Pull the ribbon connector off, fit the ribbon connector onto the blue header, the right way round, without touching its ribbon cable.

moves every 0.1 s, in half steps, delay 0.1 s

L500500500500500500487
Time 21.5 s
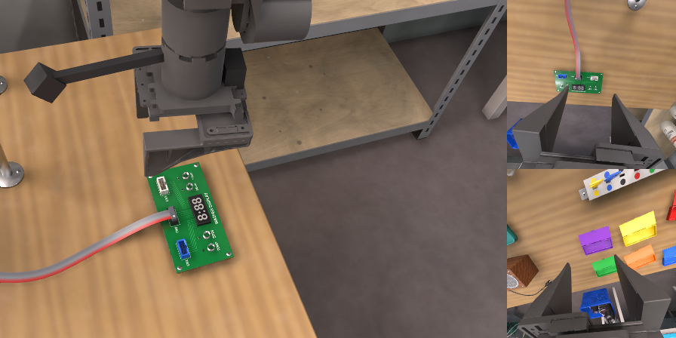C556 R520628197500600500478500597075 L487628342501600500477500597075

L505508496500498500500
L513520490502494499477
L520538483502488499500
L527556475503486498489
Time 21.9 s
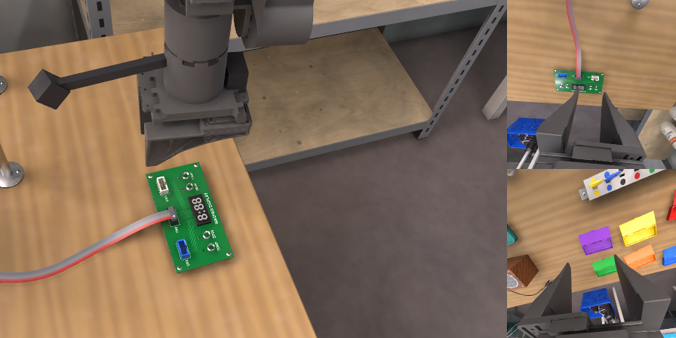C556 R520628197500600500478500597075 L488630341501600500475500597040

L528566474503484498500
L526568478502486499500
L521560485502488499500
L516548488502490499500
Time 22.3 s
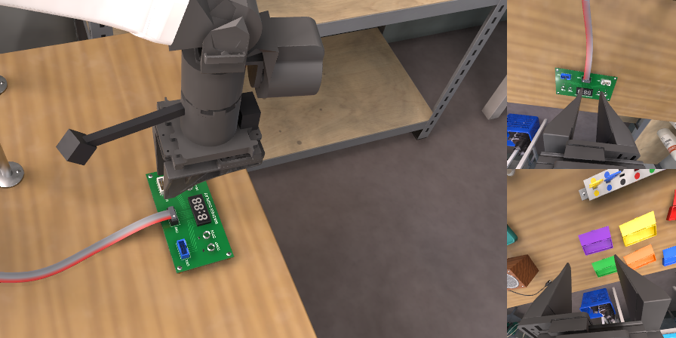C556 R520628197500600500478500597075 L493642336502600501466500594030

L510532493
L505518496
hold
hold
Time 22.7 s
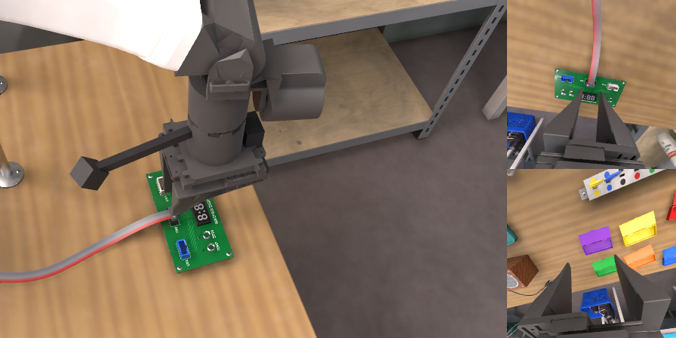C556 R520628197500600500478500597075 L495647335503600502463500593030

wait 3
L500510500
L500518497
L502524499501498502500
L502524499
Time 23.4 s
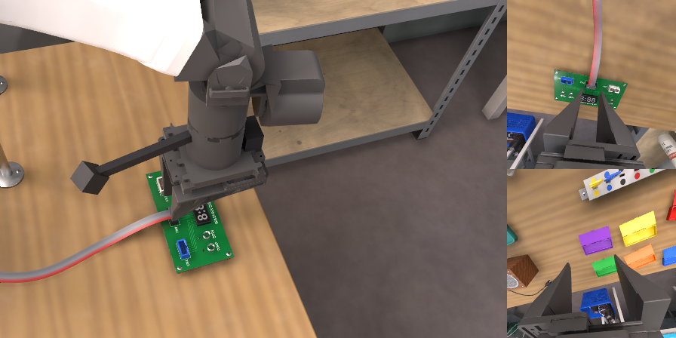C556 R520628197500600500478500597075 L495648335503600502463500593030

L502520499
L502516499
L501510502
hold
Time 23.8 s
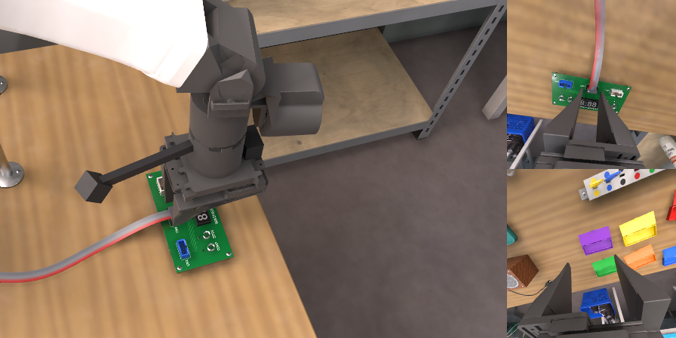C556 R520628197500600500478500597075 L495652334502600502463499593030

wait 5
L501504502502498499480
hold
hold
L500500500500500500500
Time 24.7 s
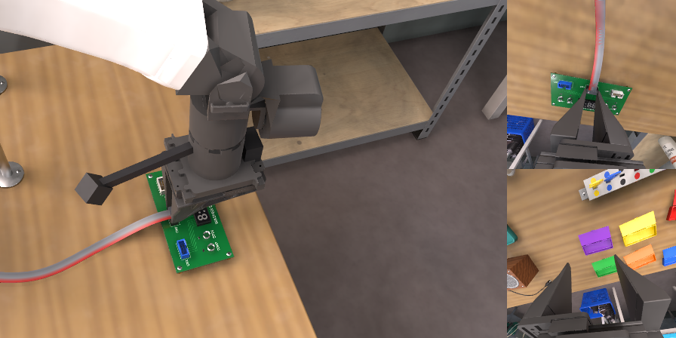C556 R520628197500600500478500597075 L495652334503600502463499593016

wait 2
L500494500
L498488501
L500484500
L500480500
L500476500
L500474497
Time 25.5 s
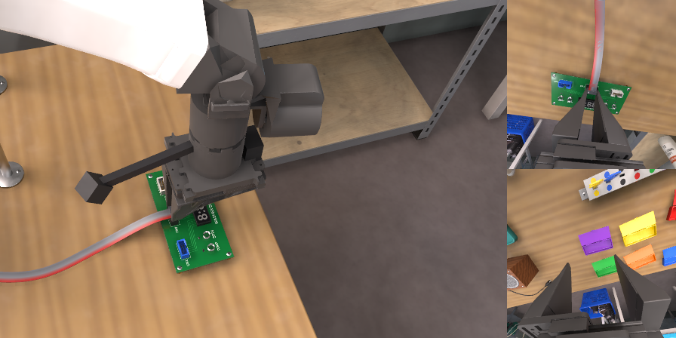C556 R520628197500600500478500597075 L495651334502600502463499593016

L502480489
L505488476
L511494462501498502500
L518500454
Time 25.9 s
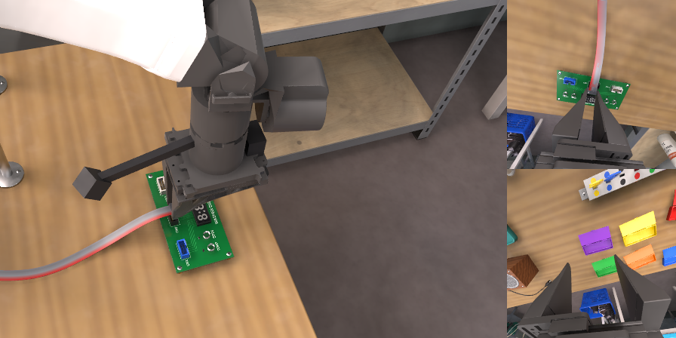C556 R520628197500600500478500597075 L495648332503600502463499593016

L517508460
L513514473
L507514482500500500500
L504510492
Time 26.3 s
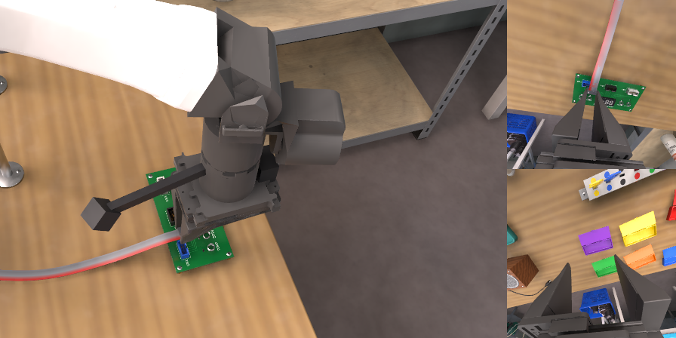C556 R520628197500600500478500597075 L498649325502600502462499593016

L500508497
hold
L500504500
hold
